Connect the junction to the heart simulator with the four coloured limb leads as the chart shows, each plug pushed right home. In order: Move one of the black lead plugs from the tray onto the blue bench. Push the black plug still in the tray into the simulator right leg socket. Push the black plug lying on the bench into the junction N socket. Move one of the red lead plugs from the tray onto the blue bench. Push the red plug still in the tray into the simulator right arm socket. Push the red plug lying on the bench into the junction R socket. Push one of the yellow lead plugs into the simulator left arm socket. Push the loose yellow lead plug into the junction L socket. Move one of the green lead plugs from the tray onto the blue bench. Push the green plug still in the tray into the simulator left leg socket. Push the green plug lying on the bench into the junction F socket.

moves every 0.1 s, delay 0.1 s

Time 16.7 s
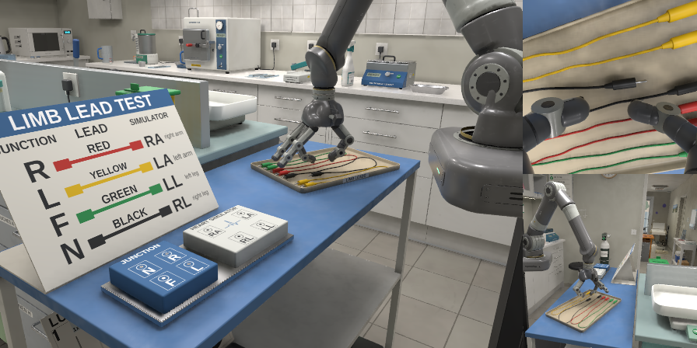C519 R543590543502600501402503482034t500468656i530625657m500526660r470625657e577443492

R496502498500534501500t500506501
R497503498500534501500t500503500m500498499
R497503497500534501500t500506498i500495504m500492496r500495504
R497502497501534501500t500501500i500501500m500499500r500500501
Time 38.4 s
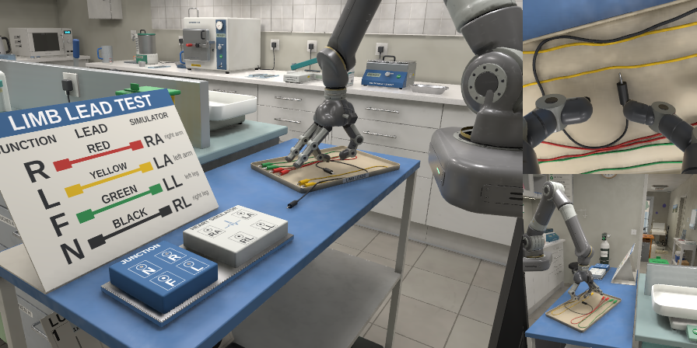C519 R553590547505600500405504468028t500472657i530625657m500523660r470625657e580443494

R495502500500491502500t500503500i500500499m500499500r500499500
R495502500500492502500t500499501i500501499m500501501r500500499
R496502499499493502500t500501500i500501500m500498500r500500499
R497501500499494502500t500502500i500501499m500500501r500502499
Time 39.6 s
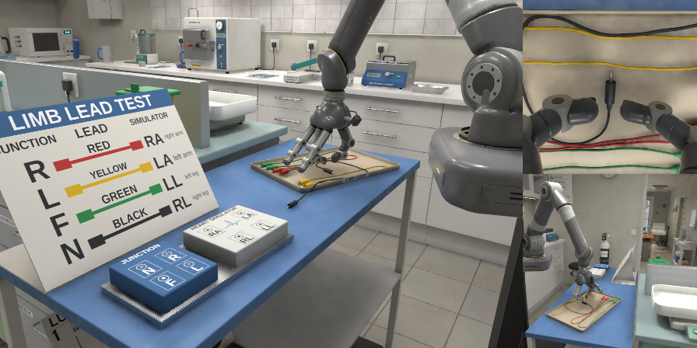C519 R549592547499600500415499448021t500477657i530620661m500521659r470625657e583444498

R500506500
R500511500i500504496
R500514500
R500514500
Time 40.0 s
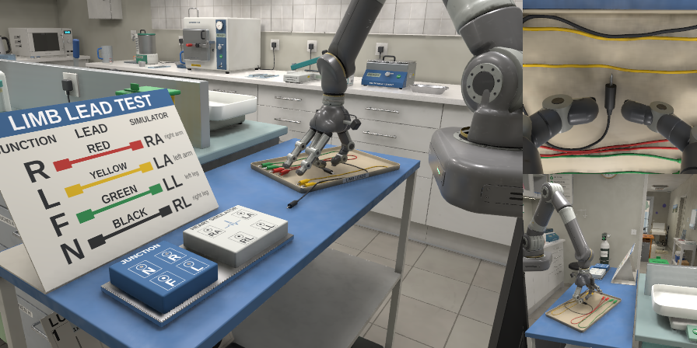C519 R549595547499600499415499448021t500477657i530622659m500521660r470624657e582445499

R500512500i500504496
R500508500
R500504500
Rt500499501
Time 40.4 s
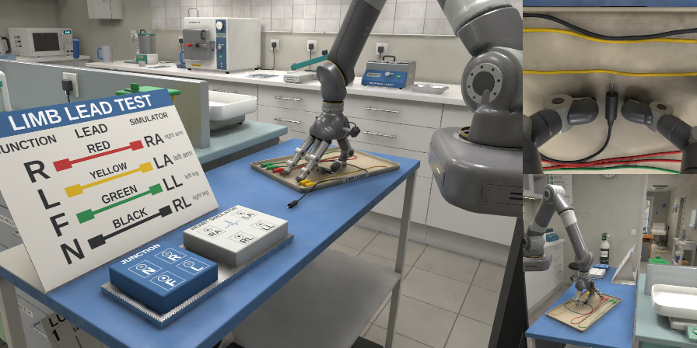C519 R549599547499600499414499448021t500477657i530622660m500521659r470624657e580448502

Rm500500501
hold
hold
Rt500504501i500503497m500496501
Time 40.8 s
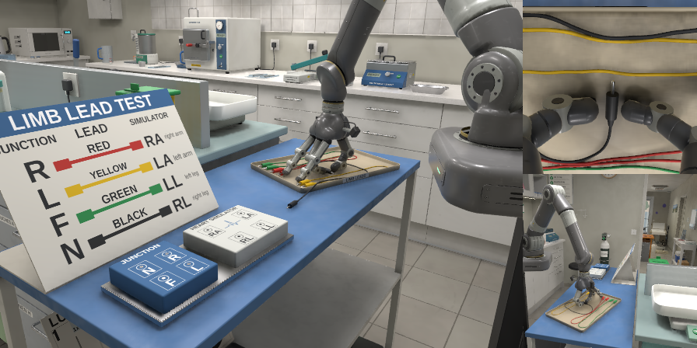C519 R549599547499600500415499448021t500477657i530622660m500521659r470624657e580448502

hold
Rm500495501
Rt500503500m500495500
Rt500503500m500495500
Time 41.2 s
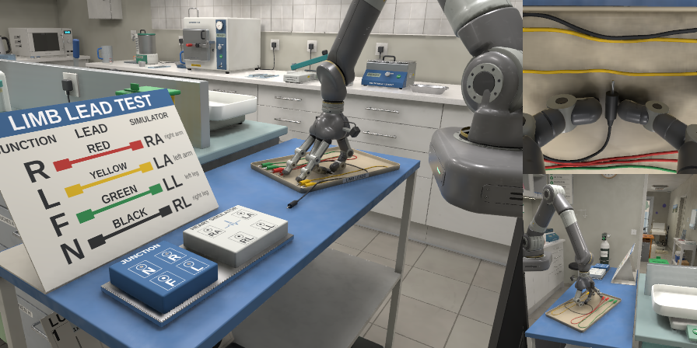C519 R549599547499600500415499448014t500480657i530621660m500517660r470624657e580448502

Rm500495500
Rt500503501m500496501
Rt500499500i500503497m500499499
Rt500501499i500501499m500497498r500496503
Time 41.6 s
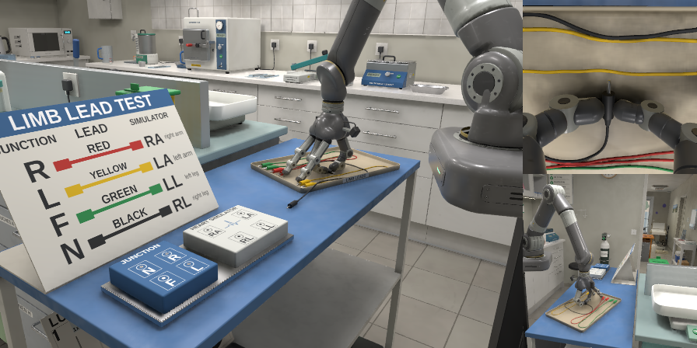C519 R549599547499600500415499448008t500482657i530621660m500513660r470624657e580448502

Rt500502498i500497503m500494496r500493506
Rt500503499i500493505r500492506
Rt500504499i500491507m500493497r500492506
Ri500492506r500492506
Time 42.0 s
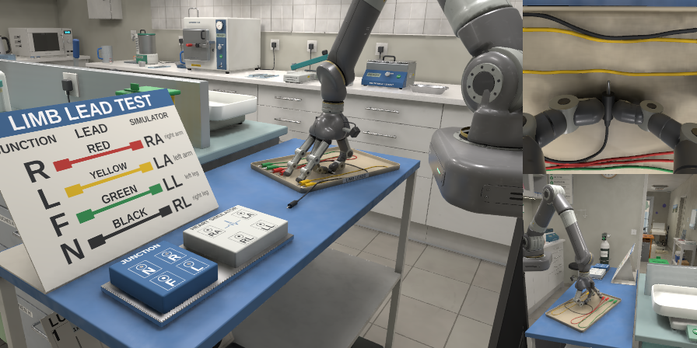C519 R549599547499600499415499448006t500482657i530619662m500512659r470619662e580448502

Ri500492506r500492506
Rt500504499r500492505
R501500500i500492506r500492505
R502494500m500493497r500492505
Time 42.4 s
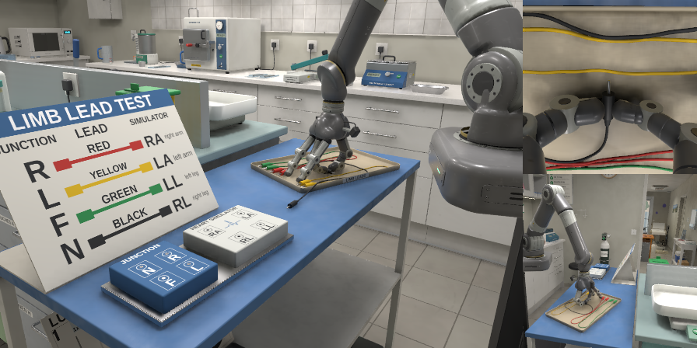C519 R548599547498600499415497448006t500483657i530616664m500512659r470615664e581448503

R502486500t500504498i500492506r500492505
R500477498r500492505
R497472492500499500500t500505498r500492505
R493475479499498501500r500493504
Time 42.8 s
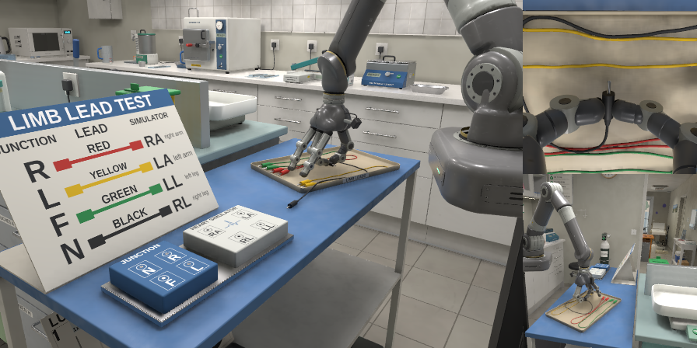C519 R549592547498600500415498448006t500483657i530608670m500512660r470605670e583444499

R490482465498497502500r500493504
R487489452497496503500t500504498r500493504
R485493446497495504500
R484494444497494504500
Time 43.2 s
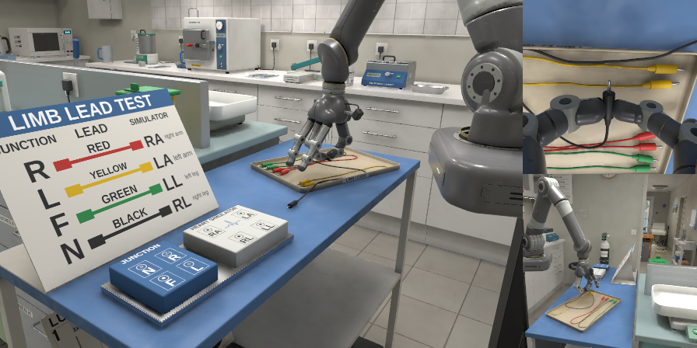C519 R544584529495600497418494444005t500483657i530608671m500512660r470597675e586437488

R484495443496494504500
R484495443496494504500
R484494444496494504500
R484492444496494504500
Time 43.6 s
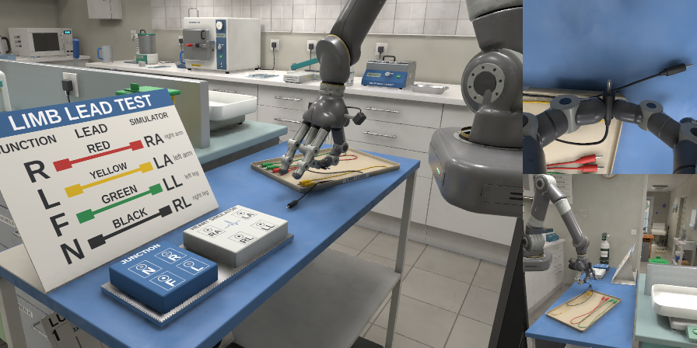C519 R537582504489599492424487437005t500483657i530608671m500512660r470595677e589432478

R484492444495494504500
R484492444495494504500
R484491445495494505500
R484490444495493505500
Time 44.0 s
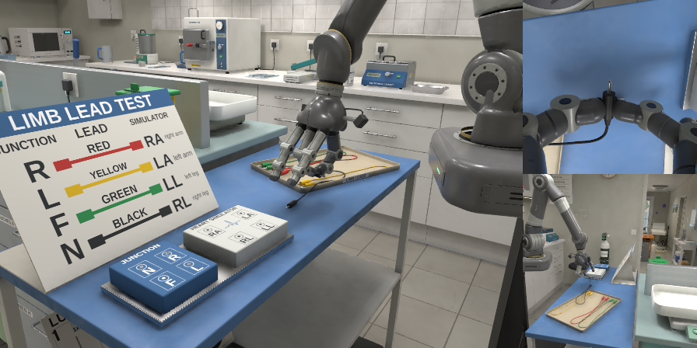C519 R530578479485598485431479431005t500483657i530608671m500512660r470595677e590429468

R483489444495493504500
R482489445495494504500
R483491446495494504500
R485498451495495503500
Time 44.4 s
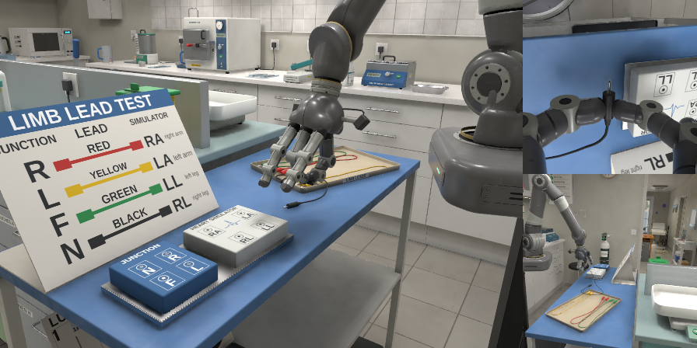C519 R523574454481596478439471426005t500483657i530608671m500512660r470595677e592427460

R486504460496496502500
R489509475497498502500
R493511487
R497507495
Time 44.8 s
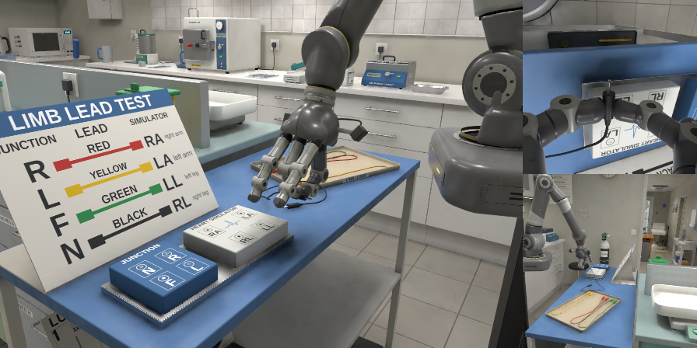C519 R518576439480594474443467425005t500483657i530608671m500512660r470595677e587428460

R498502499
hold
hold
hold
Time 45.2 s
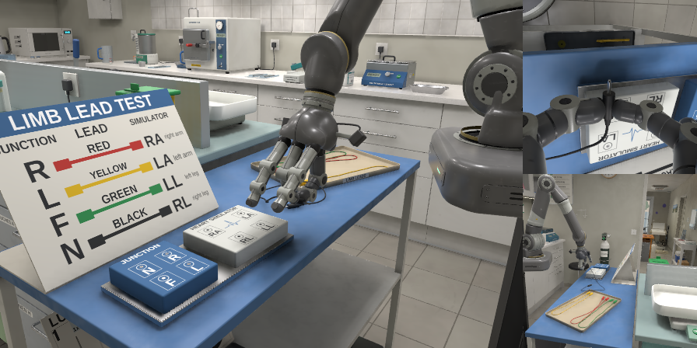C519 R517577438480594473443466425005t500483657i530608671m500512660r470595677e585429462

R497507502500499500500
R495515503
R493522502
R493525500
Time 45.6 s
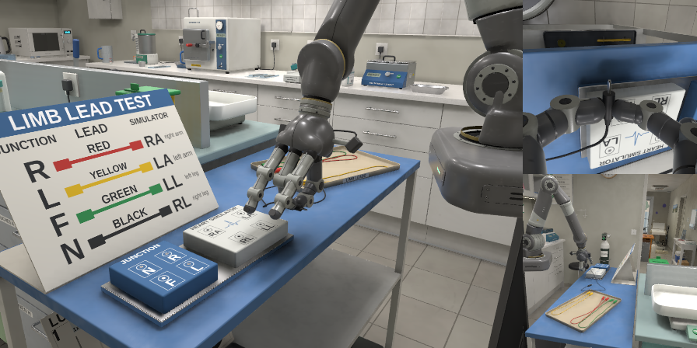C519 R516582439480594473444466424005t500483657i530608671m500512660r470595677e581431466

R495521498
R496515497
R498511497
R497511497
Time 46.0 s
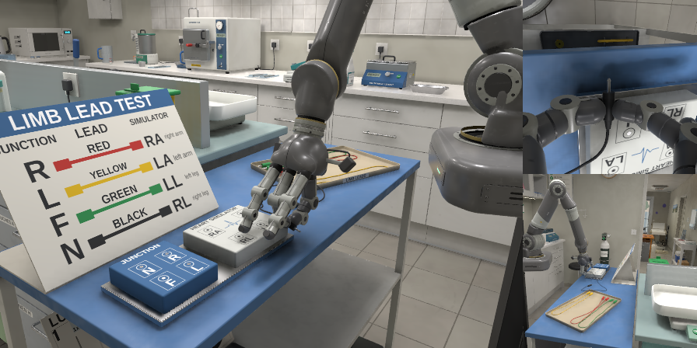C519 R514590438480594472444466424005t500484657i530608671m500512660r470595677e570437472

R497509498
R497505500
hold
hold
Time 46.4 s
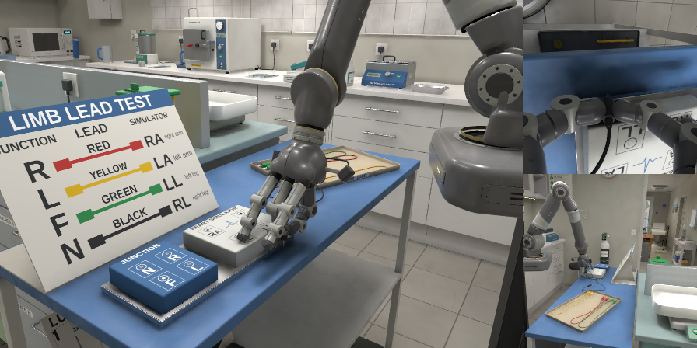C519 R513593437480594473444466424005t500484657i530608671m500512660r470595676e566439474

R498500501
hold
hold
Rt500508496i500502498m500486492r500503498
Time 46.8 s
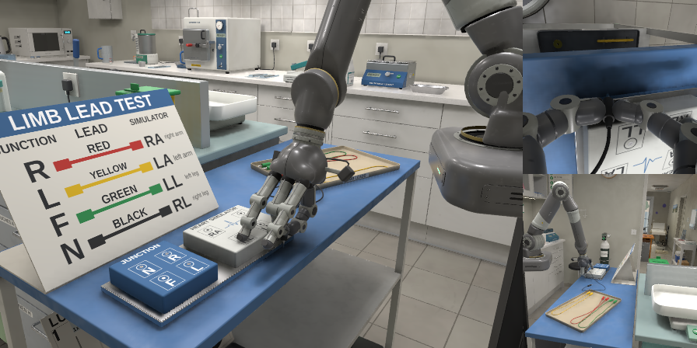C519 R513593437480594473444466425005t500484657i530608671m500512660r470595676e566439474

R498500501500500500500t500512493m500479487
Rt500513493i500502499m500478486r500501499
Ri500503498m500477486r500499501
R501496501t500514492r500498501
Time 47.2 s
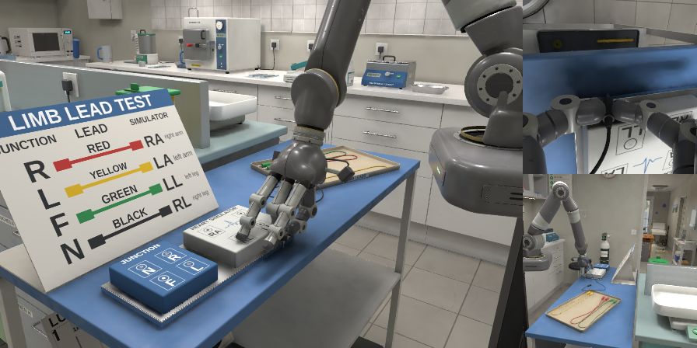C519 R513593437480594472444466425005t500484657i530605672m500512660r470597675e566439475

R504491501r500498501
R506483503i500502498
R508476505t500510494i500502499m500482489r500498501e527483483
R502477503501496499500t500508495i500502499m500486491r500497501e521485477
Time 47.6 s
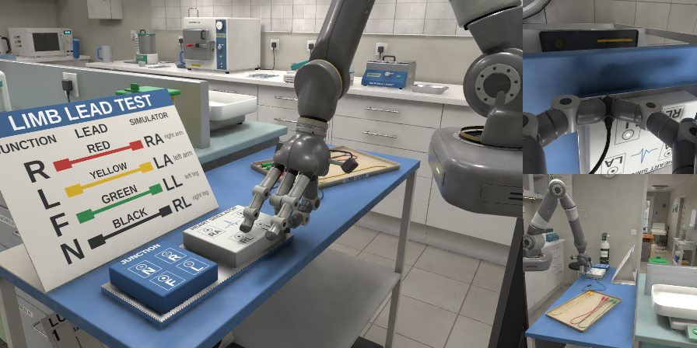C519 R515589438479594473444466425005t500484657i530605672m500512660r470595676e571436473

R492483496504491499500t500510495m500484490r500498501e507492476
R482490491507485498500t500511494i500503498m500481488e494498479
R475494487509481498500t500510494i500501499m500483489e484503484
R470495485511478499500t500511494m500481488r500501500e479506485
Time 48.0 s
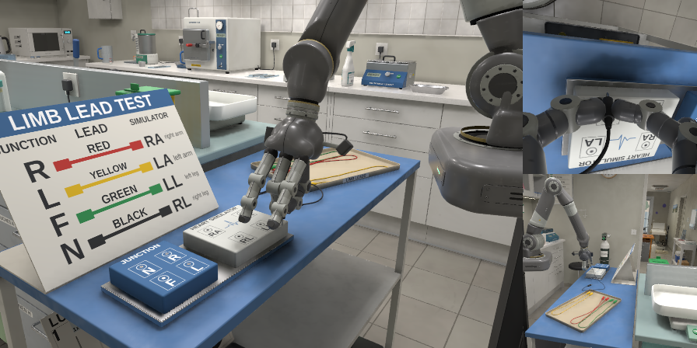C519 R511581436485596477458473414005t500484657i530607671m500512660r470593677e576432463

R465492483513475501500t500512493i500499500m500479486
R465490482513473502500t500514492i500497502m500477485
R471493485511477503500i500496502
R480499490508484503500i500496502
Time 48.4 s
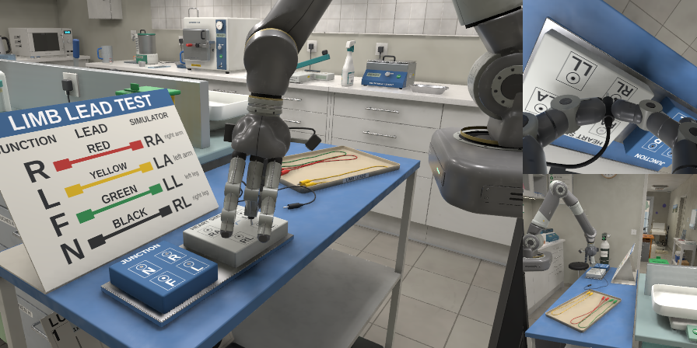C519 R496578429490599490494489401005t500484657i530605672m500512660r470594677e567435456

R490506494504491502500i500498501m500477484
R496511497502496501500i500497501
R499508500t500512493i500497502m500480486
Rt500509495i500495502m500485490r500498500
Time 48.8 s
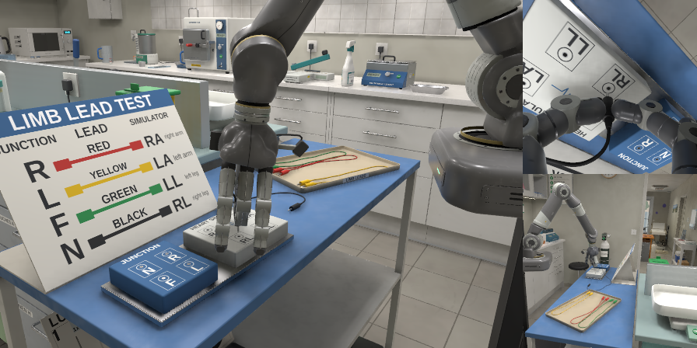C519 R492581427489599495507496400005t500484658i530600674m500512660r470594677e561438452

Rt500506497i500496502m500489493
Ri500498501
Ri500498501r500501500
R501501500499497502500i500499500
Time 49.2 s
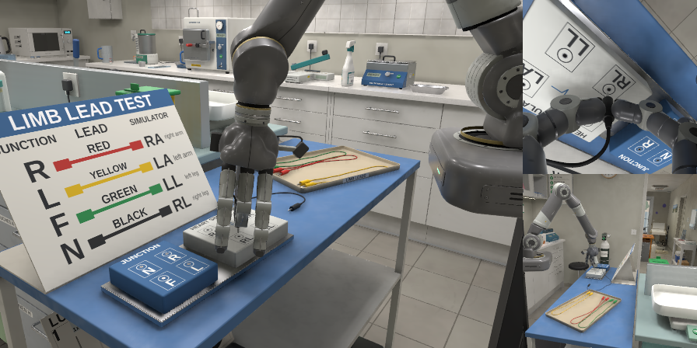C519 R492581427489599495506495400005t500483658i530597676m500512660r470592677e561438452

R502502499499495503500
R503502499499495504500
R502502500499495504500i500499500r500501499
R501503500
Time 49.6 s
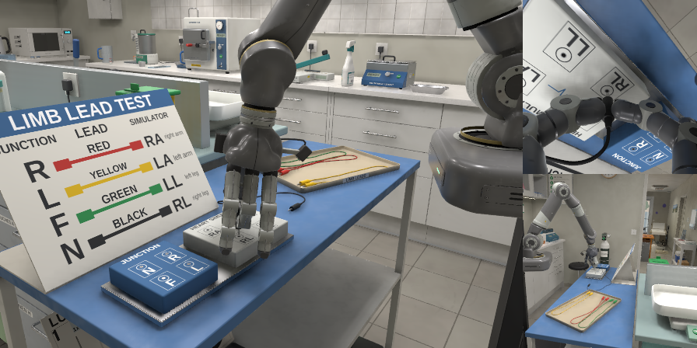C519 R493582426485599493513495401005t500483658i530595676m500512660r470594677e562437453

R500504500
R500505500
R500505500
Rm500488493
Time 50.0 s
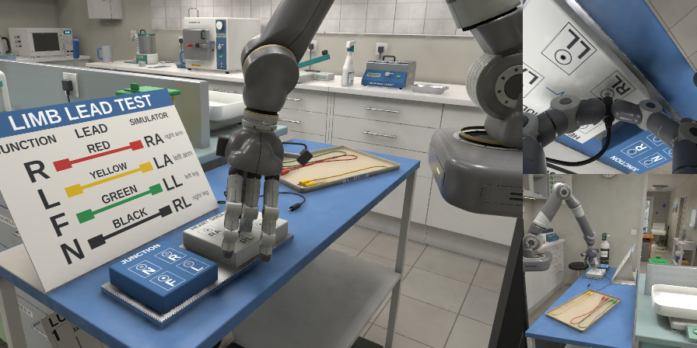C519 R493584426484598492515494401005t500483658i530594676m500512660r470594676e561438453

Rt500508496m500486491
Rt500510495m500483490
Rt500511494m500481488
R500502500t500513493m500478486
R500504500t500514492m500477485
R501507500
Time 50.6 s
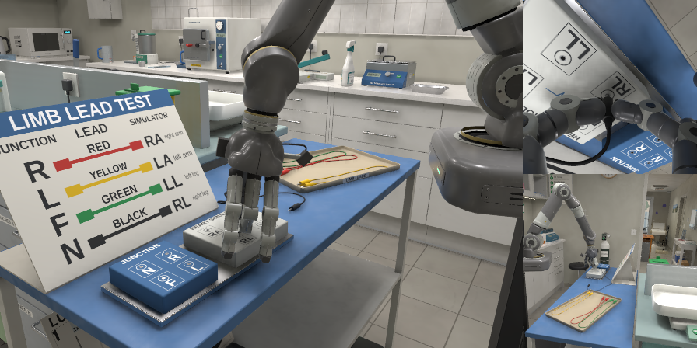C519 R493584427484598492515494401005t500484657i530594676m500512660r470594676e561438453

R500508500
R501509500
R501510500
R501510500
